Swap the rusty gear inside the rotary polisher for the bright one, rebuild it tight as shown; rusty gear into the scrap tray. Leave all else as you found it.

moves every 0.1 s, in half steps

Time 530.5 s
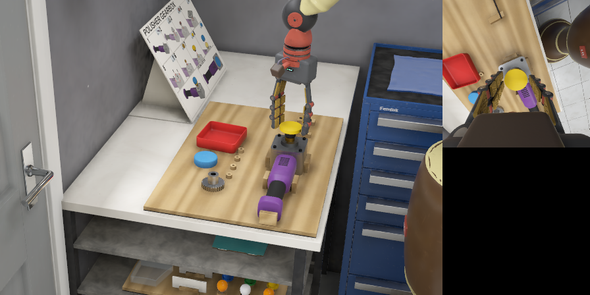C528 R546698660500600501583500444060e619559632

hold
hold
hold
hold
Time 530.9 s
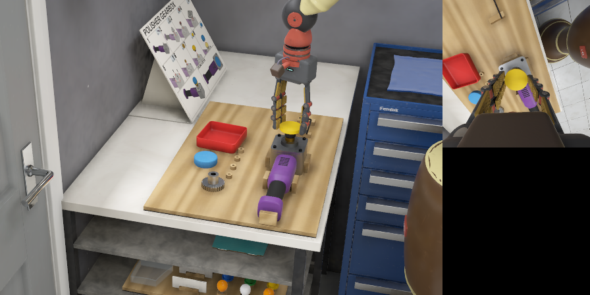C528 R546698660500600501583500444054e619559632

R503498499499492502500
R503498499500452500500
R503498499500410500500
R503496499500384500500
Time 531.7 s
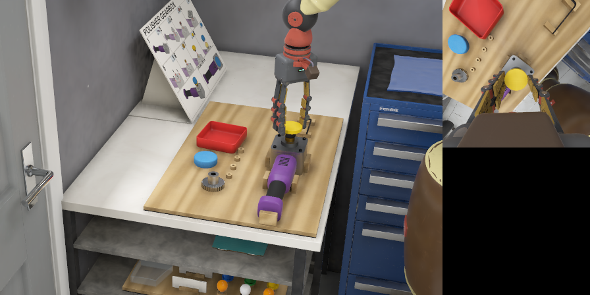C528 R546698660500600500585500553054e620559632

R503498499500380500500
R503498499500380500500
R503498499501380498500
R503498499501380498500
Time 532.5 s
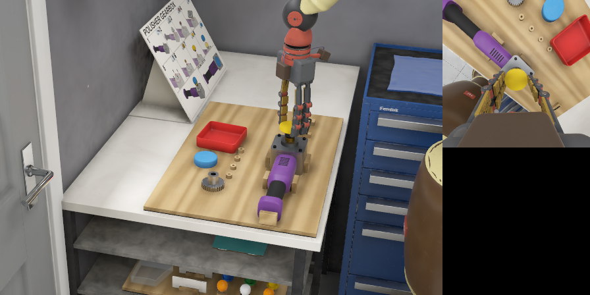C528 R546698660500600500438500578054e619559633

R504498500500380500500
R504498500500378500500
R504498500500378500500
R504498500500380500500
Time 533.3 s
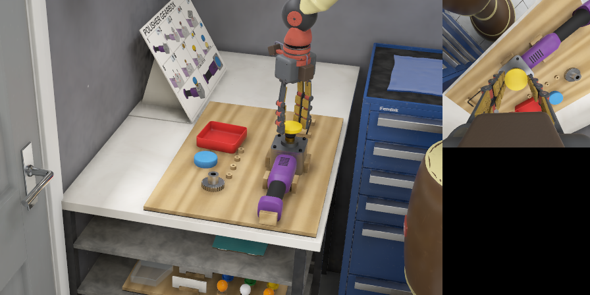C528 R546697660500600500429500430054e619559633

hold
hold
R503498499500500500500
hold
R503498499500500500512
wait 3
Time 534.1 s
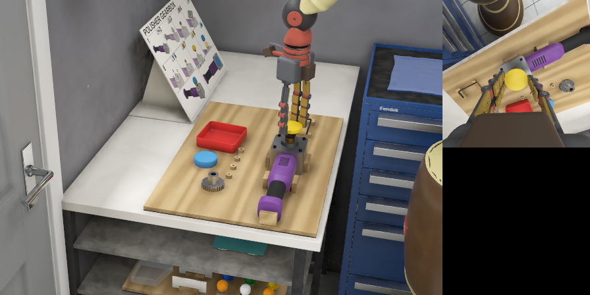C528 R546697660500600500439500421054e619559633

hold
R502496501
hold
hold
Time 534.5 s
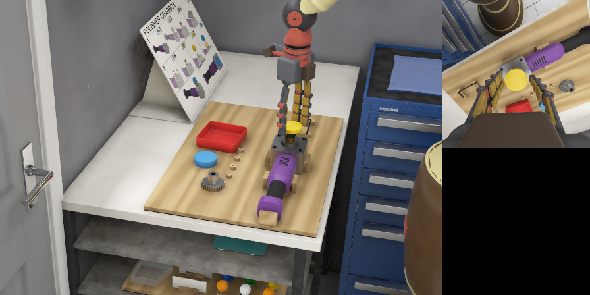C528 R546698660500600500439500421066e619559633

R502498501500526500500
R502498501500570500500
R503496499502606501500
R503496499502618501500
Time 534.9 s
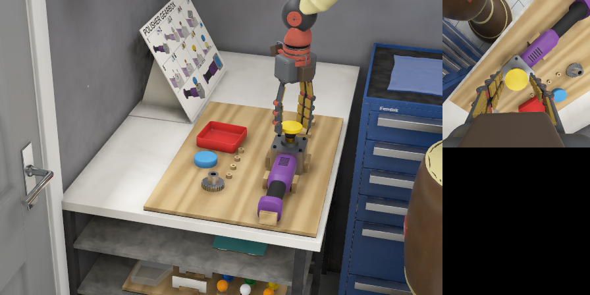C528 R546698660500600500412500452066e619559633

R503496499500620500500
R502498501500620500500
R502498501500620500500
R502498501500620500500
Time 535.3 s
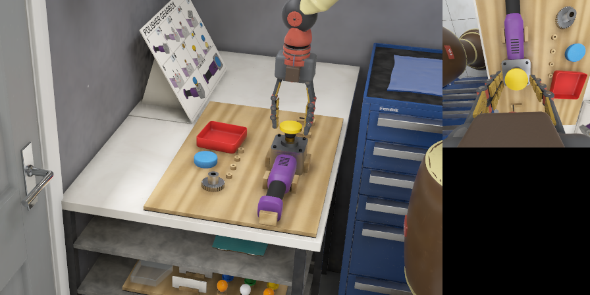C528 R546698660500600500406500534066e619559633

R503496499500620500500
R503496499500620500500
R503496499500620500500
R502498501500620500500
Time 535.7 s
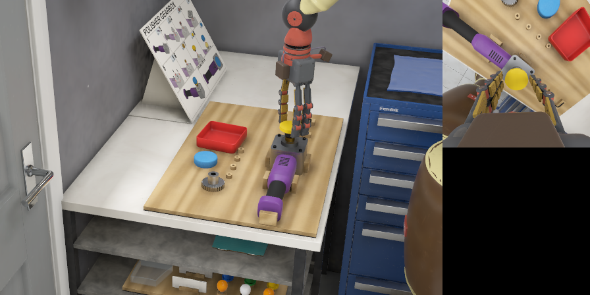C528 R546697660500600500463500593066e619559633

R502498501500620500500
R502498501500620500500
R503496499500620500500
R503496499500620500500
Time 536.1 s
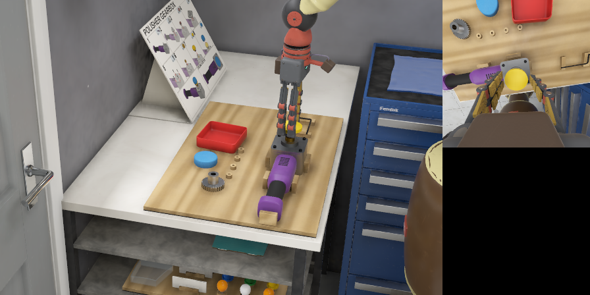C528 R546698660500600500545500589066e619559633

R503496499500620500500
R502498501500620500500
R502498501500620500500
R503498499500620500500
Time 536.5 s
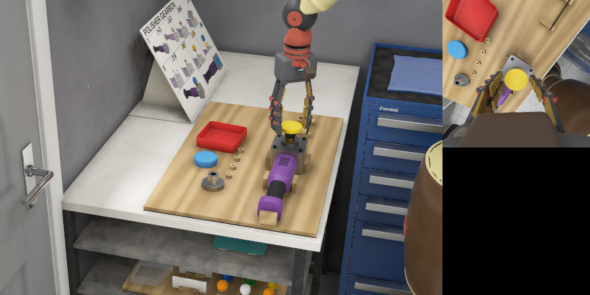C528 R546698660500600500597500525066e619559633

R503496499500620500500
R503496499500620500500
R502496501500594500500
R502498501500548500500
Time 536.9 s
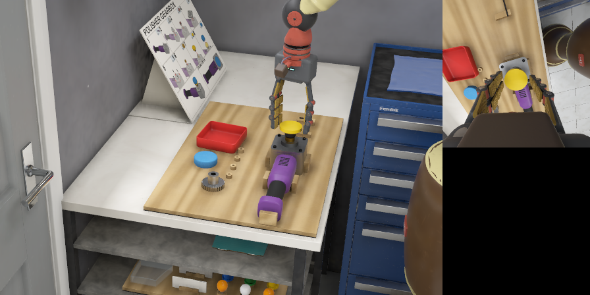C528 R546697660500600500586500449066e619559633

R503498499502514501500
hold
R503496499
R502496501500498500476
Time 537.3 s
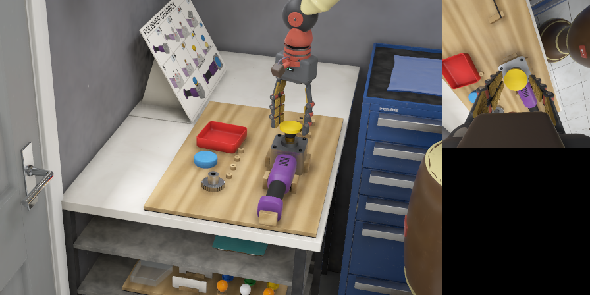C528 R546698660500600500583500444066e620559632

hold
hold
hold
hold
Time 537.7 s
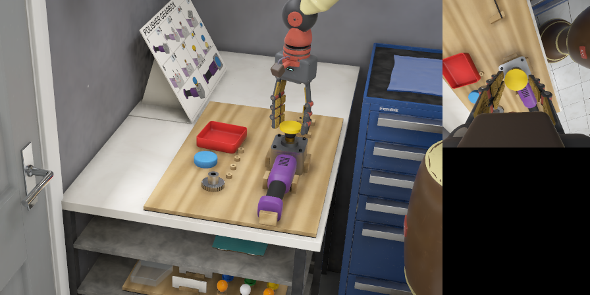C528 R546698660500600500583500444057e620559632

hold
hold
hold
hold
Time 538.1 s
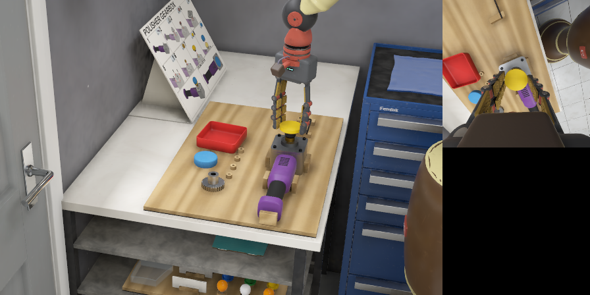C528 R546698660500600500583500444054e620559632

hold
R503496499500494500500
R503496499500454500500
R503496499500410500500
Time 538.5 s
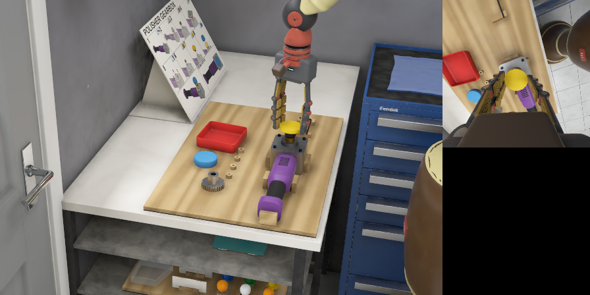C528 R546698660500600500589500454053e620559632

R503496499500384500500
R503496499500380500500
R503496499498380499500
R503496499498380499500
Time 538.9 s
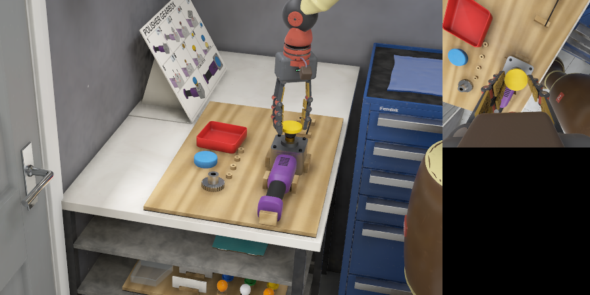C528 R546697660500600500594500534053e620559632

R503496499500380500500
R503496499500380500500
R503496499500380500500
R503496499500380500500
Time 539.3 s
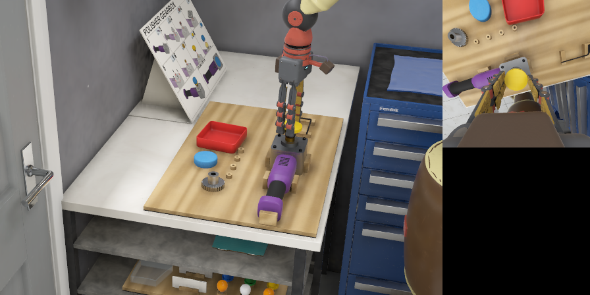C528 R546697660500600500537500593053e620559632

R503496499500380500500
R503496499500380500500
R503496499501380498500
R503496499500380500500
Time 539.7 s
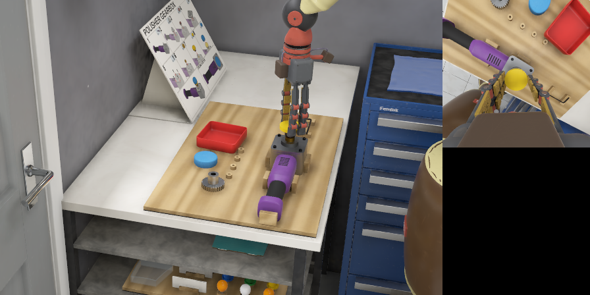C528 R546697660500600500455500590053e620559632

R504496500500380500500
R504496500500378500500
R504496500500378500500
R504496500500380500500
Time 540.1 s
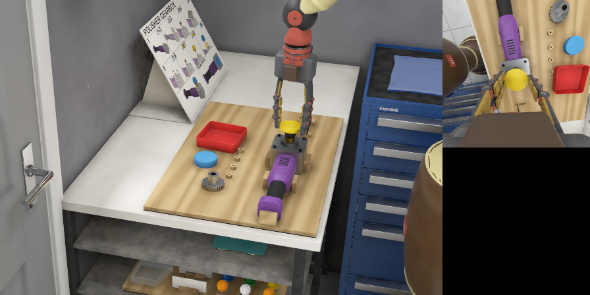C528 R546697660500600500403500525053e620559633

R504496500500380500500
R504496500500380500500
R503496499500380500500
R503496499500388500500
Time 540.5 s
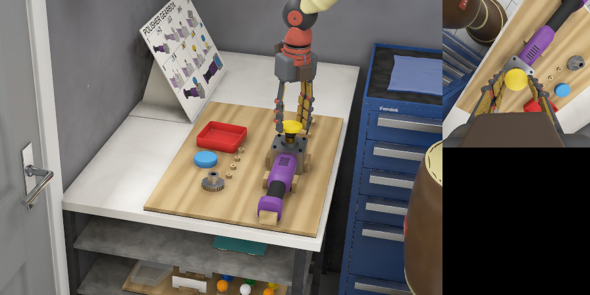C528 R546697660500600500417500445053e620559632

R502496501500426500500
Re488492504
R502494501
R503494499500500500500
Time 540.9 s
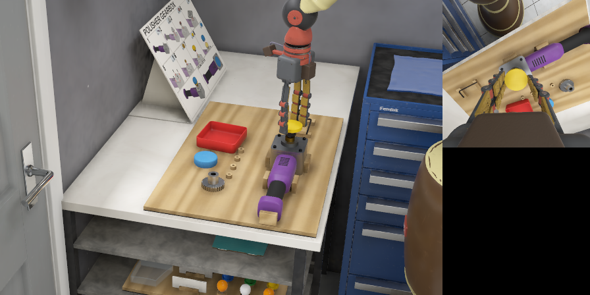C528 R546697660500600500439500421053e619559633

R503494499
hold
hold
hold
R502492501
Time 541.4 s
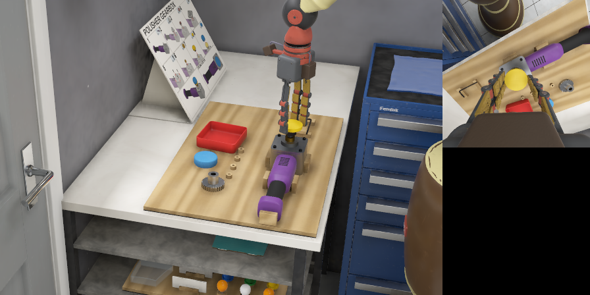C528 R546697660500600500439500421053e620558633

R500484500
R497474493500504500500
R492468486500512500500
R479472470500524500500
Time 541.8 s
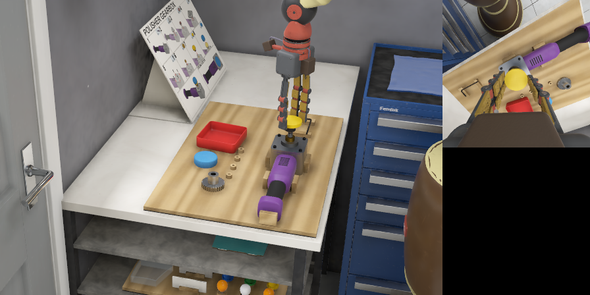C528 R545693659500600500436500423053e621557631

R465478454500536500500
R449494434500552500500
R437508420500564500500
R430522408499570502500
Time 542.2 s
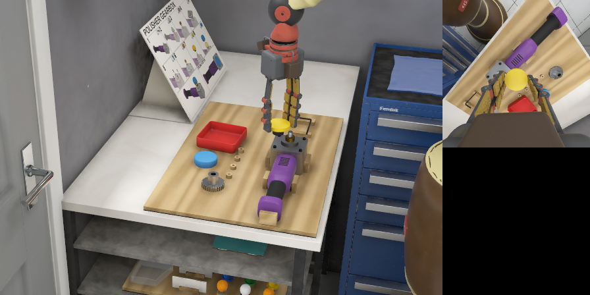C528 R536691647501600501414501449053e616559628

R428530404499574502500
R430538406499576502500
R430546408499574502500
R434554413498570503500
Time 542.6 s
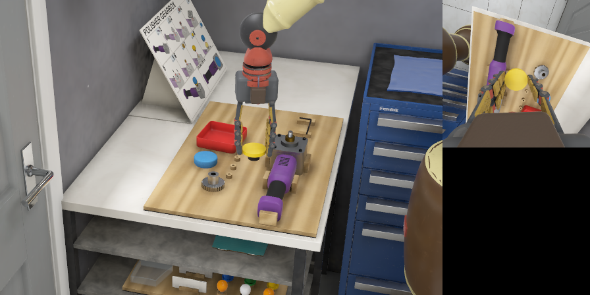C528 R521699627501600501400501499053e602565621

R438562418498566503500
R449566432498556503500
R459566445499546502500
R473556464499532502500
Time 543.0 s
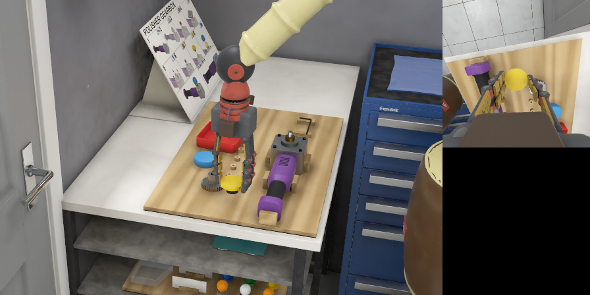C528 R509713613501600501408501538053e589576615

R485544479499520502500
R495526492
R501514498
R502504501499500502500
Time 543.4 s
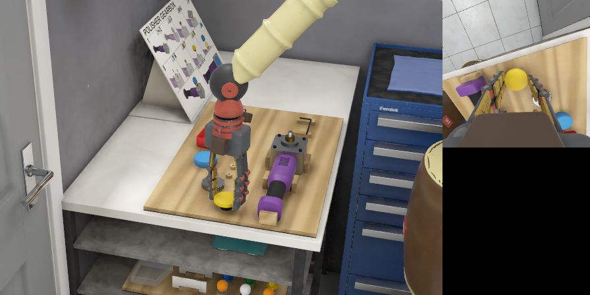C528 R507719609501600500411500546053e584580614

hold
hold
R502500501500500500511
hold
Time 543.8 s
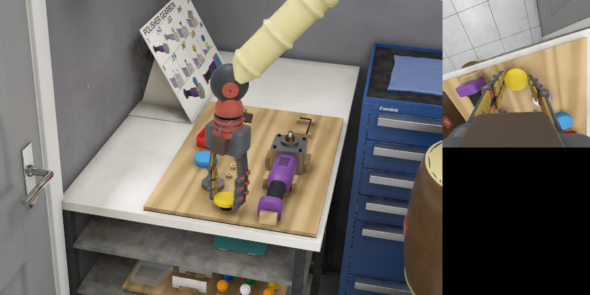C528 R507719609500600500412500547053e584580614

hold
hold
hold
hold
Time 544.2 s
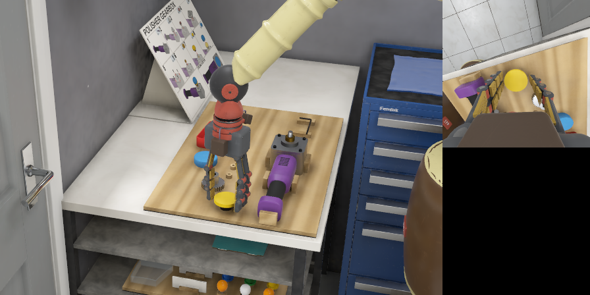C528 R506720609500600500411500546065e584580614

R505492503
R506484506500502500500
R510466511500508500500
R518446521500514500500
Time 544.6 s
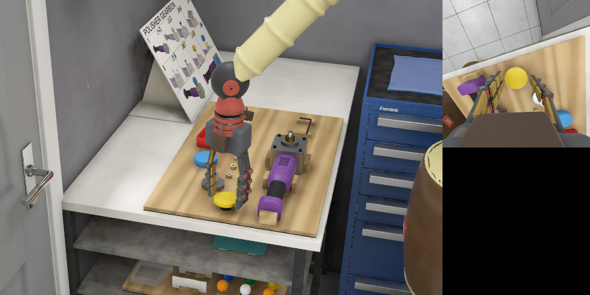C528 R507717610500600500412500548065e586578614

R529428537500524500500
R541418555500536500500
R556420571500548500500
R568428583500558500500
